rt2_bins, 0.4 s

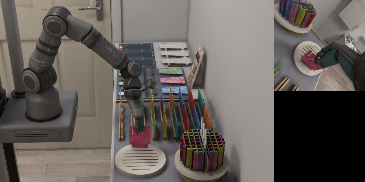R 435 -161 914, 5 2 -100, 6 -100 -2, 0, tips 13 33 104, 19 45 105, 3 44 103. Base. Camera 390 -1490 1811, 2 87 -49, 100 -3 0

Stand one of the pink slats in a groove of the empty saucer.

0 128 129 119 128 128 128 255 128 128 128 128 128 128 128 128 128 128 128 128
